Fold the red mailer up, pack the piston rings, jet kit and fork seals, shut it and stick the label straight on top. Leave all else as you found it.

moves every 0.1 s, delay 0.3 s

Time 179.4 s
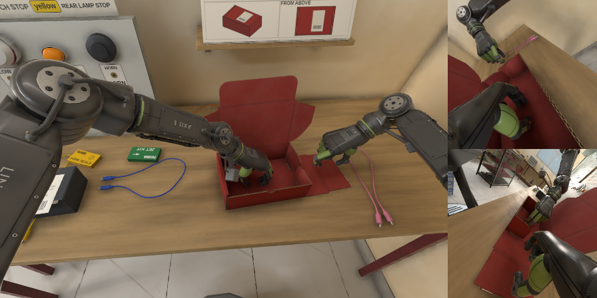C547 R581625355491600499401491486031t516515608i516578609m506544574r490540566l478539559e614581290 L522632345502600498402502481028t516471622i524427624m506428623r490459564l479461557e444540314

R514524505
R499527501
R493519499
hold
R499500501500500500500
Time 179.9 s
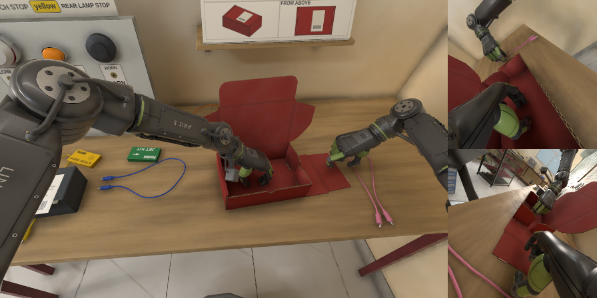C547 R592632357489599499402489486031t516515608i516578609m506544574r490540566l478539559e611581294 L522632345502600498402502481028t516471622i524428624m506429623r490459564l479461558e444540314

hold
hold
hold
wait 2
R499500501
hold
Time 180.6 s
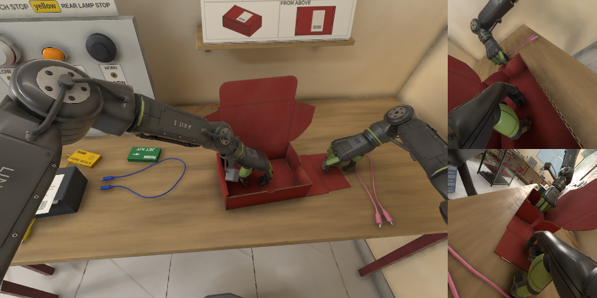C547 R591636357490599499401489486031t516515608i516578609m506544574r490540566l478539559e610583294 L522632345502600498402502481028t516471622i524428624m506429623r490459564l479461558e444540314

hold
Rt499500500
hold
R499501500
R498502500
R497502500
R496502500
R495501500
R494501499
R494501499
R494502499t501500501
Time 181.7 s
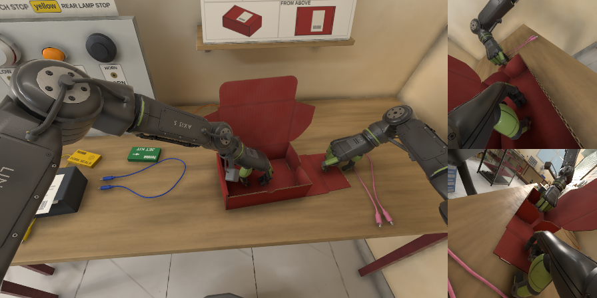C547 R591636357490599499401490486031t515515607i516578609m506544574r490540566l478539559e609583294 L522632345502600498402502481028t516471622i524428624m506429623r490459564l479461558e444540314

R494501500
R499500501
Rt501500500
hold
hold
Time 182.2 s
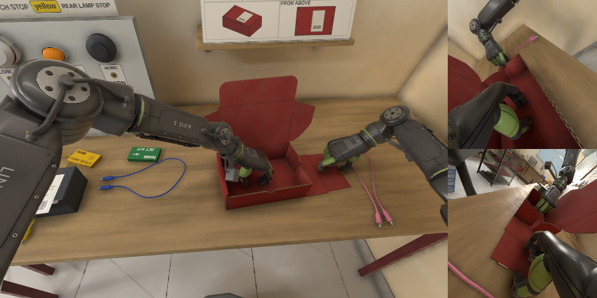C547 R588636357490599499401490486031t516515608i516578609m506544574r490540566l478539559e610584293 L522632345502600498402502481028t516471622i524428624m506429623r490459564l479461558e444540314

Rt500499500
hold
R498500500
R496501500
R495502499
R494503499
R495501500
R495498500t501501500
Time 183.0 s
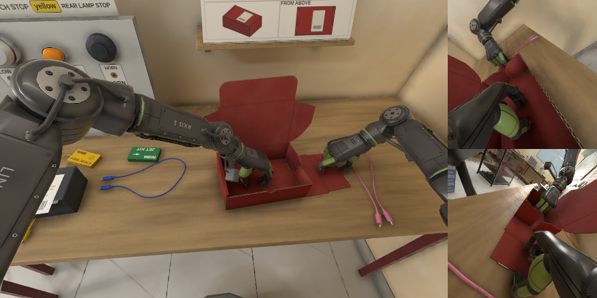C547 R588636357490599499401490486032t516514608i516578609m506544574r490540566l478539559e610584293 L522632345502600498402502481028t516471622i524428624m506429623r490459564l479461558e444540314

R494496499t501502500
R494494499
R493492499t501504499
R492492499
R492492499t501506498
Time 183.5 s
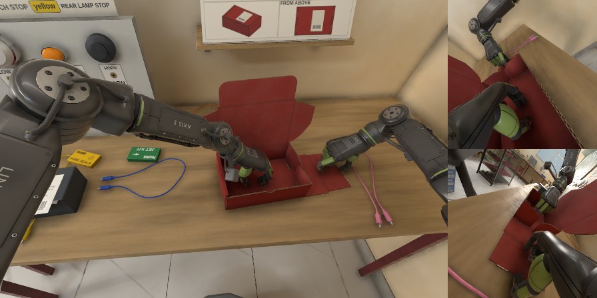C547 R587635357490600499401490487034t516512609i516578609m506544574r490540566l478539559e610584293 L522632345502600498402502481028t516471622i524428624m506429623r490459564l479461558e444540314

R491492499t500507497
R492492500
R492493500t499507496
R492493500t499507496
R491493499t499507496
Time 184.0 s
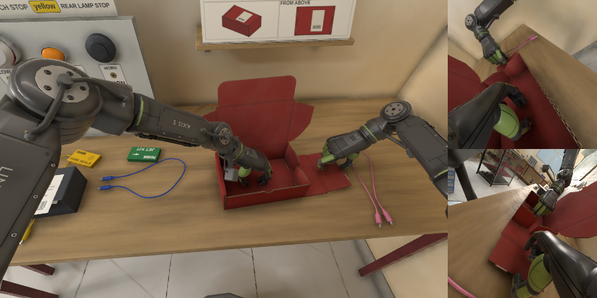C547 R586631356490600499401490487034t517512609i516578609m506544574r490540566l478539559e611583292 L521632345501600498402501481029t516473622i524430624m506429623r490459564l479461558e444540314

R490494499
R489495499t499506497
R489495500
R490495500
R490496499
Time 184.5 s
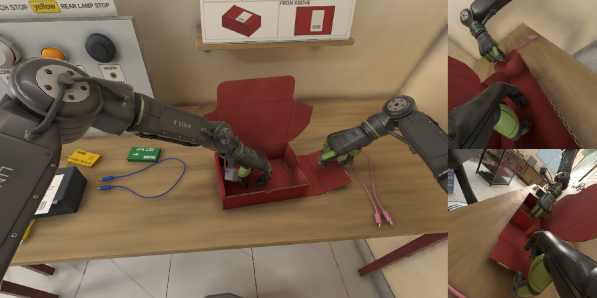C547 R585628356491600499401491487031t516515607i516578609m506544574r490540566l478539559e612582292 L521632345501600498402500481029t516474622i524430624m506430623r490459564l479461558e444539314

R490496499t499503499
R492498500
Rt499501500
hold
Rt499500500
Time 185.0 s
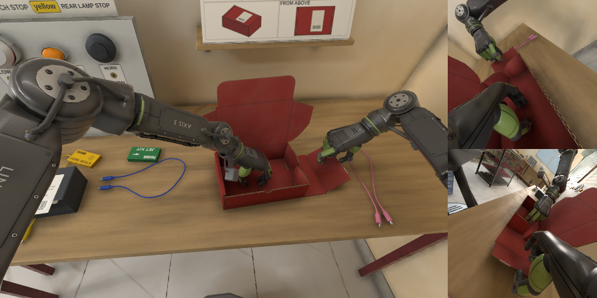C547 R583624356490600499401490487028t516518606i516578609m506544574r490540566l478539559e612581292 L521632345501600498402501481029t516474622i524430624m506430623r490459564l479461558e444540314

hold
R499500501500500500500t499500501
R504499501
R510499502499499501500
R516507503t500499500
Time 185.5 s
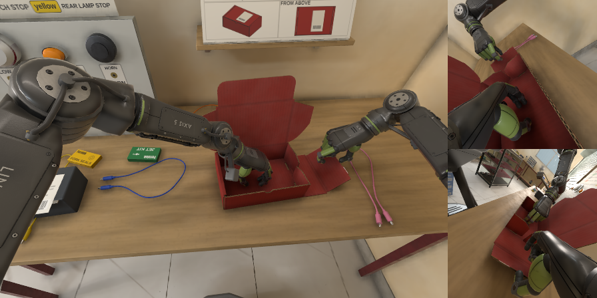C547 R583623356490599499401490487030t516516607i516578609m506544574r490540566l478539559e612581292 L522632345501600498402501481029t516474622i524430624m506430623r490459564l479461558e445540314

R518521504
R513527503
R505526502t501499500
R499518501
R493509499
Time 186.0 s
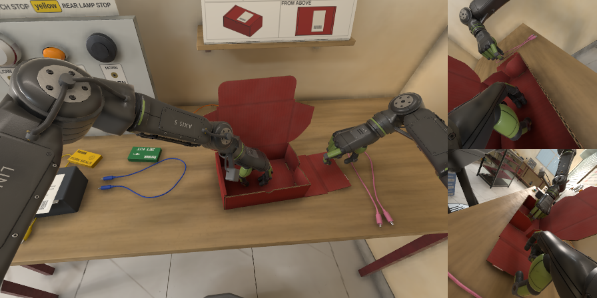C547 R589627357489599498402489486030t515516607i516578609m506544574r490540566l478539559e612581293 L522632345501600498402501481029t516473622i524430624m506429623r490459564l479461558e445539314

R487503498
R484499498
R484491498
R484480498
R485471498
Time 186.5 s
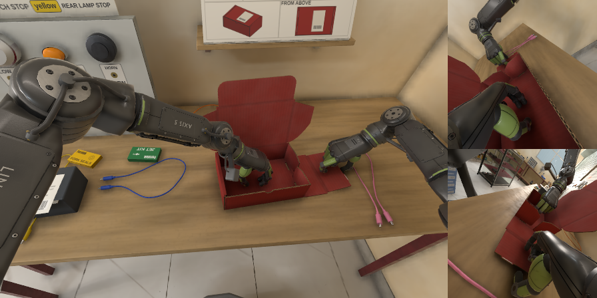C547 R588636356489599498402489486031t516515607i516578609m506544574r490540566l478539559e610585293 L522632345501600498402501481029t516473622i524430624m506430623r490459564l479461558e445539314

R486467498
R483467497
R480469497e505490500
R477472497e503492501
R474474496500501500500
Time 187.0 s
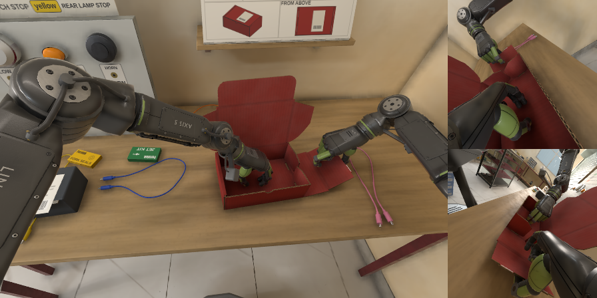C547 R580625355490599498402489486031t516515608i516578609m506544574r490540566l478539559e612583291 L522632345501600498402501481029t516474622i524430624m506430623r490459564l479461558e445539314

R471477496t499501500
R469481495500500500500
R467485495
R466489495
R469490495
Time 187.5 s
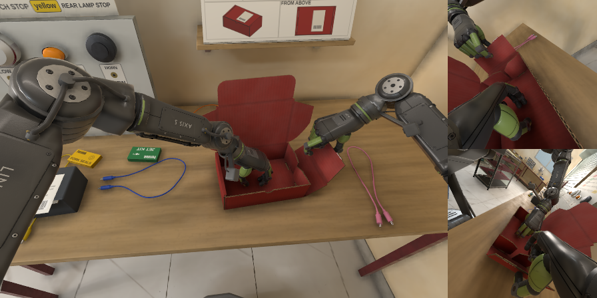C547 R567610353490599498401489487032t516515608i516578609m506544574r490540566l478539559e613580292 L522632345501600498402501481029t516474622i524430624m506430623r490459564l479461558e445539314

R474490496t500499501i499502503
R498488501500502503500t499492510i499504509
R528486505500505506500t500491511
R547486507499508510500t499494508i500505506
R552489508499510513500t498499502
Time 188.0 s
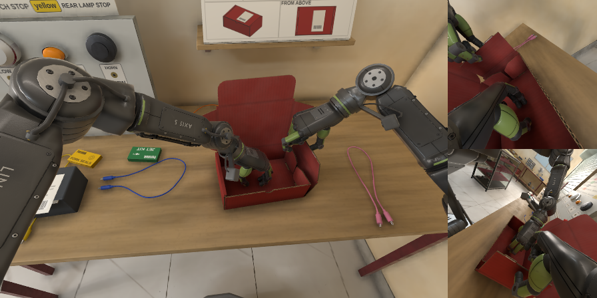C547 R551603350489599498402489486032t515515608i516579609m506544574r490540566l478539559e610581296 L522632345501600498402501481029t516474622i524430624m506430623r490459564l479461558e445539314

R552492508499511514500t499501500e517492479
R551492508499511514500t501501499
R535494506500508510500
R513498503
hold
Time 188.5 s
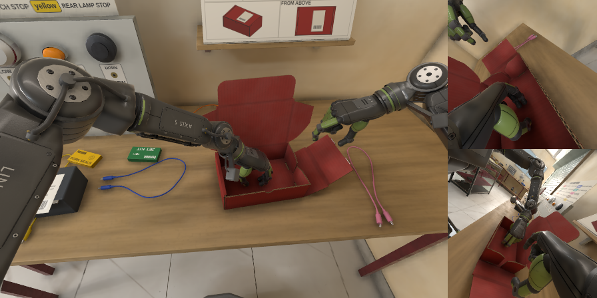C547 R572596353470596501404470502043t513507619i515586619m506544574r490540566l478539559e618577287 L522632345501600498402500481029t516474622i524430624m506430623r490459564l479461558e445540314

hold
R499500501
hold
hold
Rt500497502i501504503m499500507
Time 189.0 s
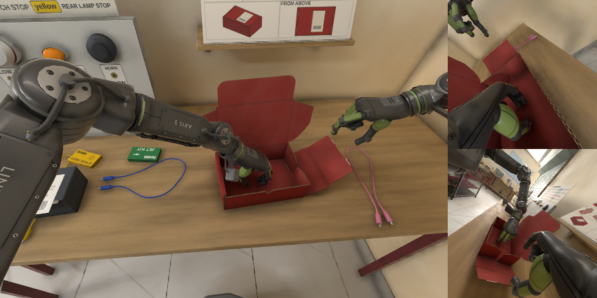C547 R581595355462593504408462508042t515508618i515586619m506544574r490540566l478539559e620576284 L522632345501600498402501481029t516474622i524430624m506430623r490459564l479461558e445540314

Rt501491505i504511506m499505526
Rt501485506i506515506m499530545
Rt500485503i506511503m501552541
Rt500490500m501551523
Rt499495499i503503499m501535506
Rm500517500
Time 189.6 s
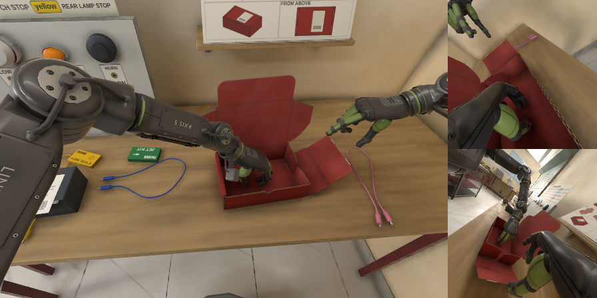C547 R582595355462593503408462508070t516495624i520601625m506559612r490540566l478539559e620576284 L522632345501600498402501481029t516474622i524430624m506430623r490459564l479461558e445540314

hold
R501501500500501500500t500508501i500493500m500490500
R508506499500505501500t500509501i500489500m500488500
R514510497500509502500t500508501m500488500
R516513496500511502500t500506501i500497500
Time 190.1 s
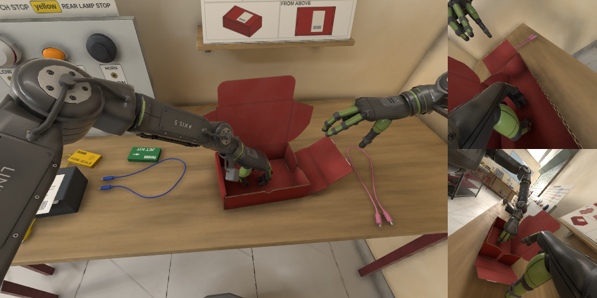C547 R582595355462593504408462508096t515488623i524603625m506606625r490540566l478539559e620576284 L522632345501600498402501481029t516474622i524430624m506430623r490459564l479461558e445540314

R516512496500511501500m500499500
R516512496500511501500t500513501i500495501m500495500r500501499l501500499
R516512496501511502500t500501500i500501500m500499500r500501500l501500501
R516512497501510502500t500512500i500495500m500493499r500501499l500500499e510488479
R515512497500510502500t500496499i500502499m500502500r500500501l500500501e508489482
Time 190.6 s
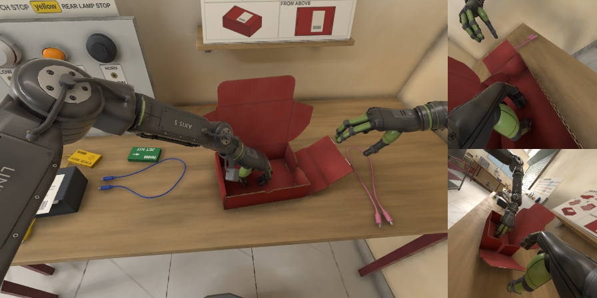C547 R589600353461592511412460524077t515500625i523592626m506592625r490540566l478539559e624575275 L522632345501600498402501481029t516474622i524430624m506430623r490459564l479461558e445540314

R513514497500509503500e506492485
R510515498501507504500t500500499i500496499m500495500e503499488
R506516499502505504500t500508500i500490500m500495500e499511492
R502518500503504505500t500504500i500495500m500495500e495522493
R498520501503502506500t500504500i500495500m500495500
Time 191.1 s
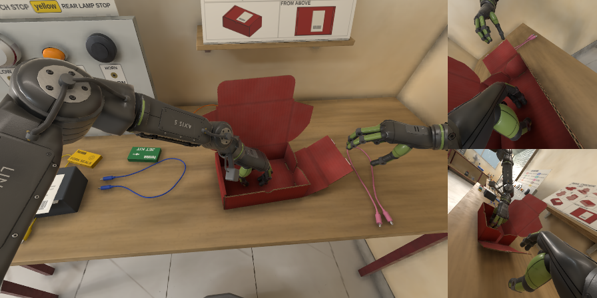C547 R597607351460590519419455539073t515503625i523591625m506591625r490540566l479539560e629570264 L522632346501600498402501481029t516474622i524430624m506430623r490459564l479461558e445539315

R496520502503501506500t500501500i500499500m500499500
R494519503503499506500t501514499i500492500m500494499r500500498l500500498
R493518503503498506500t500501500i500499500m500499500r499500500l501500500
R490517503503495506500t499500500m500499500r500500501l500500501
R488515503502492507500t499503500i500495500m500496500r500500501l500500501
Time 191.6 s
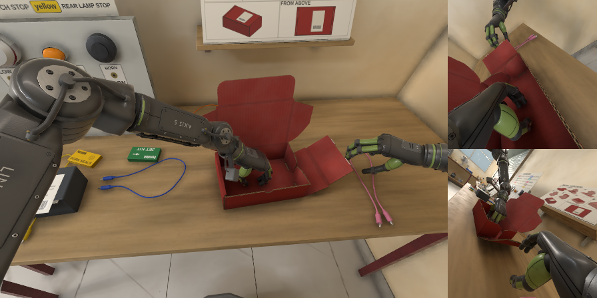C547 R597617351451583526427445539057t515511625i523582625m506583625r490540566l479539560e627580261 L522632346501600498402501481029t516474622i524430624m506430623r490459564l479461558e445540315

R485512504502489507500t500504500i500495500m500495500
R483510504502487506500t500504500i500495500
R481508504502485505500i500499500m501500500
R480504504502483505500t501511498i500495499m500496499r500500498l500500499
R478499504501482504500t502523495i499489498m500490498r500500497l501500497
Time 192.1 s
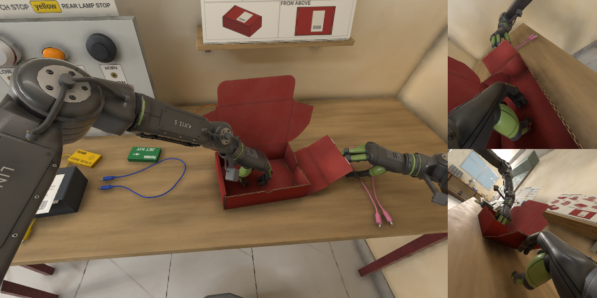C547 R591625352438575522430434526043t515518624i523575625m506577625r490540566l478539560e619591269 L522632346501600498402501481029t516474622i524430624m506430623r490459564l479461558e445540314

R478494503501482503500t502523494i499489498m499489497r500500498l501500498
R478489502500483503500t500507498i500497499m500496499
R479486502500486502500t499486503i501509501m500507501r500500502l500500501
R479486500500490501500t498476505i501514502m500512503l500500502
R478486498499494501500m500511502r500500502
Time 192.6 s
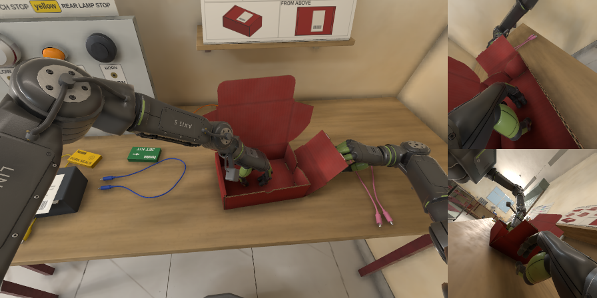C547 R580625352427568503432427502010t517540620i523564623m506566622r490540564l479539558e608594287 L522632345501600498402501481029t516474622i524430624m506430623r490459564l479461558e445539314

R478487497t499488501i500507501m500510502e505503492
R478487497500500500500t500493500i500505500m501509501
R479487497500500499500t500495500i500505500m501508500
R479488496500500498500t500495500i500507500m500506500
R478490496501500496500i500506500
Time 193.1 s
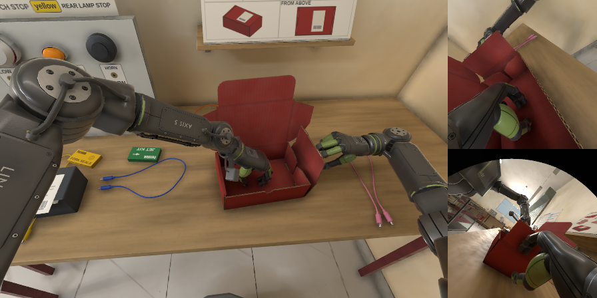C547 R569618351426567492433426493048t515516624i523578625m506580625r490540566l479539559e605594291 L522632345501600498402501481029t516474622i524430624m506430623r490459564l479461558e445540314

R477494497501500493500t500497500i500507500m500503500
R478500497501501489500i501506500
R481504498502501485500i501505500
R485506499502500483500i500501500m500501500
R488508499502500482500t500502500m499500500
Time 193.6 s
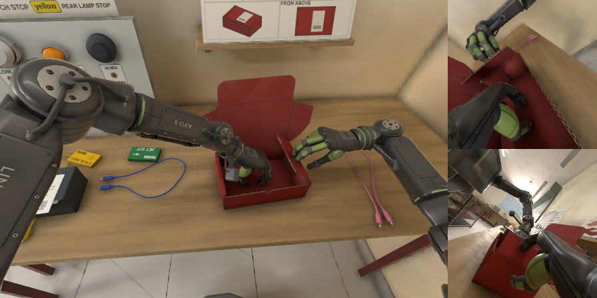C547 R557613349432573493427432492061t515510624i523585625m506587625r490540566l479539559e607595286 L522632345501600498402501481029t516474622i524430624m506430623r490459564l479461558e445540314

R492510500502500482500t501511499i499494500m500495500r500500499l500500499
R495510501502500483500t502521498i499489500m500490499r500500497l500500497
R497509501502500485500t502527495i499486499m500486498
R497509500501500487500t501517498i500493500m500491499r500500497
R496508501501500490500t501512499i500496500m500495500r500500497l501501498
